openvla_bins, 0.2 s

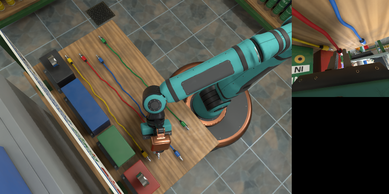R 46 209 935, 7 90 44, 98 -14 12, 15. Camera 990, 8 -32 -94

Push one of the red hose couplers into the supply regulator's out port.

130 132 126 126 137 156 0
